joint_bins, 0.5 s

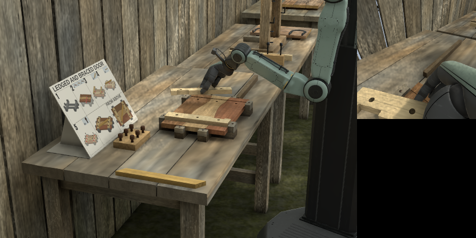R joints 71 -1 117 -19 -75 77, 216 -520 112, 44 -38 -81, -73 -68 -8, 27, tips 20 24 148, 19 87 150, 8 54 76, -13 52 68. Torso joints 670. Base. Camera 2073 911 870, -71 -60 -36, -64 77 -1

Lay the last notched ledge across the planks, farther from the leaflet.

115 115 140 85 98 192 26 128 128 128 128 128 128 128 128 128 128 128 128 128 128 128 128
